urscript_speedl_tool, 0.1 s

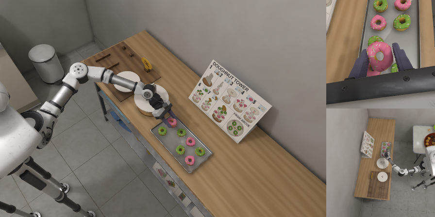R 115 1139 651, 61 68 -42, -57 0 -82, 47. Base. Camera 1247, 5 84 54, 100 -6 0

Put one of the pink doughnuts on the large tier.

speedl(in_tool([0.026, -0.154, -0.187, 0.00, 0.00, 0.00]), a=5)
rq_move(147)
set_base([0.000, 0.000, 0.00])
